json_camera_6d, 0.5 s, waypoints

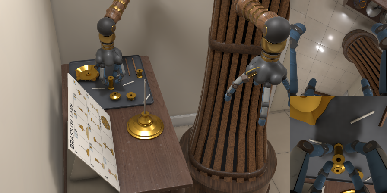R -167 -87 1790, 1 77 63, 90 27 -34, 48, tips 0 -34 179, 34 0 179, 0 34 179, -34 0 179. L 406 12 1313, 1 77 64, -99 -9 12, 195, tips 0 110 179, 110 0 179, 0 -110 179, -110 0 179. Base. Camera 1134, 0 -77 -63
{"right": {"position": [-0.167, -0.087, 1.790], "rotation": [0.433, -0.573, 0.696, 0.901, 0.268, -0.340], "gripper": 0.048, "thumb": [0.000, -0.034, 0.179], "index": [0.034, 0.000, 0.179], "middle": [0.000, 0.034, 0.179], "ring": [-0.034, 0.000, 0.179]}, "left": {"position": [0.406, 0.012, 1.313], "rotation": [-0.149, 0.630, -0.762, -0.989, -0.090, 0.119], "gripper": 0.195, "thumb": [0.000, 0.110, 0.179], "index": [0.110, 0.000, 0.179], "middle": [0.000, -0.110, 0.179], "ring": [-0.110, 0.000, 0.179]}, "base": [0.000, 0.000, 0.000]}

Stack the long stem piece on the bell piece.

{"right": {"position": [-0.168, -0.086, 1.791], "rotation": [0.432, -0.572, 0.697, 0.902, 0.271, -0.337], "gripper": 0.045, "thumb": [0.000, -0.033, 0.179], "index": [0.033, 0.000, 0.179], "middle": [0.000, 0.033, 0.179], "ring": [-0.033, 0.000, 0.179]}, "left": {"position": [0.406, 0.012, 1.313], "rotation": [-0.149, 0.629, -0.763, -0.989, -0.091, 0.119], "gripper": 0.195, "thumb": [0.000, 0.110, 0.179], "index": [0.110, 0.000, 0.179], "middle": [0.000, -0.110, 0.179], "ring": [-0.110, 0.000, 0.179]}, "base": [0.000, 0.000, 0.000]}
